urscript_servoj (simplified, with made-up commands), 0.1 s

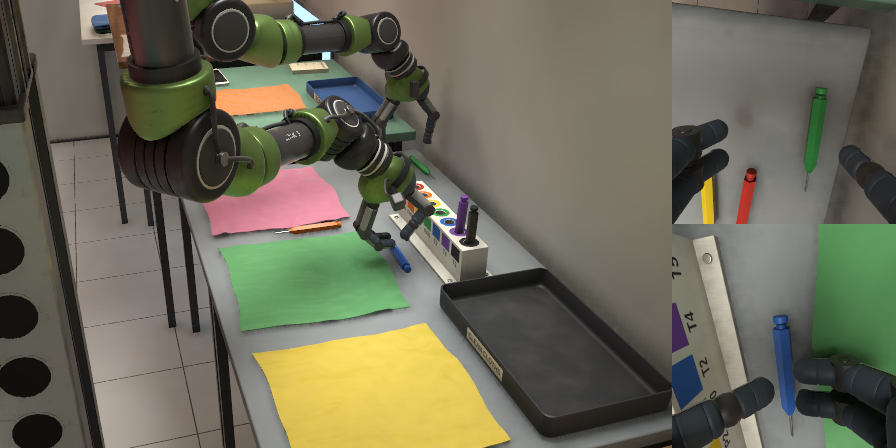R joints -46 -2 84 -46 -52 -114, 446 35 37, 19 -1 -98, -98 2 -19, 12, tips 0 -15 129, 12 14 130, -12 14 130. L joints 21 15 71 16 -49 155, 594 395 65, 0 -1 -100, 100 4 0, 80, tips 0 49 145, 12 -48 147, -12 -48 146. Torso joints 760. Base. Camera 48 -990 634, 25 85 -46, 96 -28 0
right: servoj([-0.7972, -0.0308, 1.4661, -0.8065, -0.9139, -1.9822])
right: rq_move(231)
right: set_thumb([0.000, -0.015, 0.129])
right: set_index([0.012, 0.014, 0.130])
right: set_middle([-0.012, 0.014, 0.130])
left: servoj([0.3716, 0.2646, 1.2398, 0.2873, -0.8517, 2.6970])
left: rq_move(93)
left: set_thumb([0.000, 0.049, 0.145])
left: set_index([0.012, -0.048, 0.147])
left: set_middle([-0.012, -0.048, 0.146])
set_torso([0.760])
set_base([0.000, 0.000, 0.0000])

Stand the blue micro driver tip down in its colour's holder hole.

right: servoj([-0.7984, -0.0352, 1.4419, -0.8406, -0.8803, -1.9468])
right: rq_move(229)
right: set_thumb([0.000, -0.016, 0.129])
right: set_index([0.012, 0.014, 0.131])
right: set_middle([-0.012, 0.014, 0.131])
set_base([0.000, 0.000, 0.0001])
